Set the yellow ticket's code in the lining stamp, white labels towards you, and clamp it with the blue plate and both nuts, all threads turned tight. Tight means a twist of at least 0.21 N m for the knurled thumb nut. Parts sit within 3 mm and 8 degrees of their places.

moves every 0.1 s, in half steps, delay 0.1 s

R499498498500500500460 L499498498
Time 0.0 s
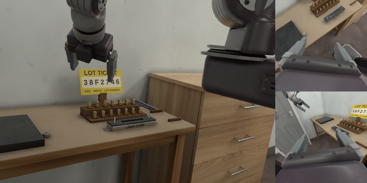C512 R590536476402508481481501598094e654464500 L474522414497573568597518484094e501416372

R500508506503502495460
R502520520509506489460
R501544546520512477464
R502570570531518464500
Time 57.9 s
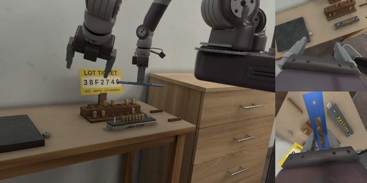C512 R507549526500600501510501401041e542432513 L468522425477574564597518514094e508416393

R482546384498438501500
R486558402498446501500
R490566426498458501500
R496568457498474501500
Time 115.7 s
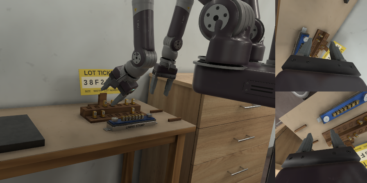C512 R529555519485599508406488468060e557432505 L479553477451571551437431536060e506443449

done
